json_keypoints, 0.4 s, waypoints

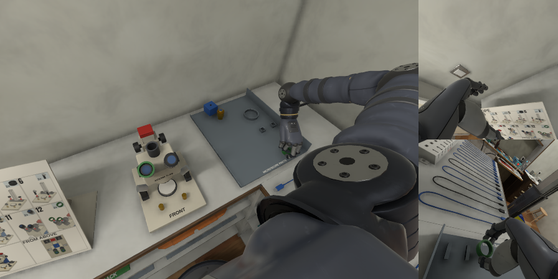R 248 -569 46, 0 0 -100, -84 55 0, 29, tips 15 24 124, 24 69 126, 6 68 125, -10 41 57, -21 40 52. L 550 200 443, 0 0 -100, -100 0 0, 96, tips 15 12 123, 21 -106 124, 4 -106 125, -13 -107 122, -28 -104 102. Base. Head -40 50. Camera 109 -49 644, 49 -41 -77, -64 -76 0
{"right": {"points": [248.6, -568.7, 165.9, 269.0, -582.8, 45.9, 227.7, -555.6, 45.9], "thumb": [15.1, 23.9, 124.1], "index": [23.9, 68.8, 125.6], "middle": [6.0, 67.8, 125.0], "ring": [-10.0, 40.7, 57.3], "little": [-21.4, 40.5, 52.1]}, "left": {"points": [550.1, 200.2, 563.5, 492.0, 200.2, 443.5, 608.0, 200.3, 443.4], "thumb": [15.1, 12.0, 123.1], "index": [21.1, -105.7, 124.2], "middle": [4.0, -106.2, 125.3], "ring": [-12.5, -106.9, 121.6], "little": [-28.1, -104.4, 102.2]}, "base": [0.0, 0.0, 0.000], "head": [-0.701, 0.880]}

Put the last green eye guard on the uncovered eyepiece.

{"right": {"points": [248.9, -568.9, 174.8, 263.0, -578.9, 54.8, 233.9, -559.8, 54.8], "thumb": [18.0, 51.9, 115.1], "index": [21.8, 53.3, 121.3], "middle": [5.7, 55.2, 120.5], "ring": [-10.0, 42.5, 55.9], "little": [-21.1, 40.6, 51.9]}, "left": {"points": [550.2, 200.1, 563.4, 492.2, 200.1, 443.4, 608.2, 200.1, 443.3]}, "head": [-0.700, 0.877]}
